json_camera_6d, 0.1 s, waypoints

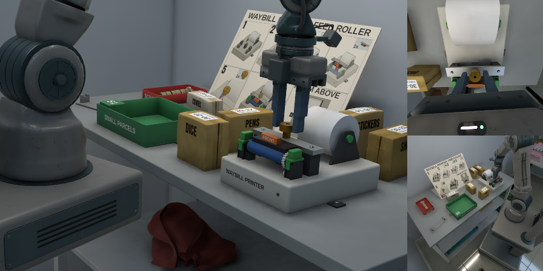R 147 -23 1090, -5 96 28, 64 24 -73, 37. Base. Camera 399, 5 -96 -28
{"arm": {"position": [0.147, -0.023, 1.090], "rotation": [0.767, -0.141, 0.626, 0.640, 0.244, -0.729], "gripper": 0.037}, "base": [0.000, 0.000, 0.000]}

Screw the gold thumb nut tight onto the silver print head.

{"arm": {"position": [0.147, -0.022, 1.090], "rotation": [0.174, -0.262, 0.949, 0.984, 0.094, -0.154], "gripper": 0.037}, "base": [0.001, 0.000, -0.001]}
